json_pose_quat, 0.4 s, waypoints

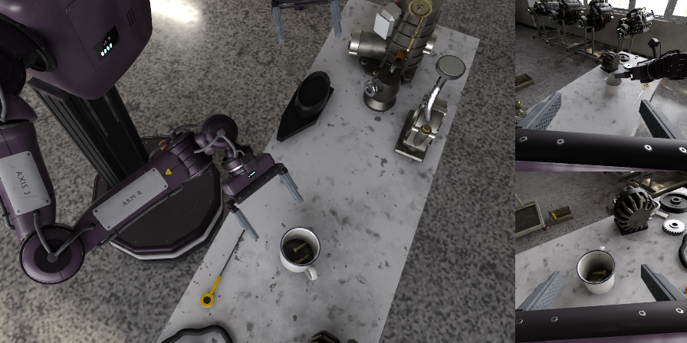R 553 -134 960, 76 -31 -57, -40 -92 -3, 110. L 462 210 1113, 54 -78 -33, -83 -56 -3, 110. Camera 641 -412 1747, -19 40 -90, 90 44 1
{"right": {"position": [0.553, -0.134, 0.960], "rotation": [0.080, 0.866, -0.189, 0.455], "gripper": 0.110}, "left": {"position": [0.462, 0.210, 1.113], "rotation": [0.260, 0.716, -0.390, 0.518], "gripper": 0.110}}

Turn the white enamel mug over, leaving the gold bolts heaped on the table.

{"right": {"position": [0.573, -0.110, 0.925], "rotation": [0.131, 0.860, -0.277, 0.407]}, "left": {"position": [0.461, 0.210, 1.114], "rotation": [0.260, 0.715, -0.390, 0.519]}}
